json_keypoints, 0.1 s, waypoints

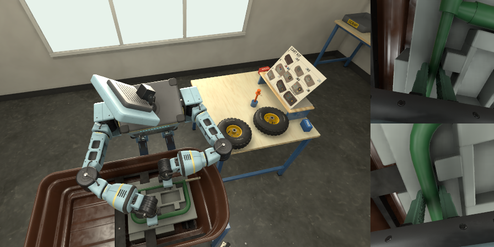R 581 -92 94, 0 1 -100, -100 4 0, 25. L 421 14 97, 0 0 -100, 100 -4 0, 15. Base. Camera 905 -11 1227, -62 16 -77, 25 97 0
{"right": {"points": [581.5, -92.8, 214.2, 603.7, -92.7, 94.2, 559.1, -90.9, 94.2]}, "left": {"points": [420.9, 14.1, 217.3, 438.9, 13.3, 97.4, 403.5, 14.6, 97.3]}, "base": [0.0, 0.0, 0.000]}

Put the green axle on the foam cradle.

{"right": {"points": [581.8, -92.5, 213.1, 590.4, -92.0, 93.0, 570.4, -91.2, 93.2]}, "left": {"points": [421.3, 14.0, 218.1, 431.0, 13.6, 98.1, 410.9, 14.2, 98.1]}, "base": [-0.4, 0.0, 0.000]}
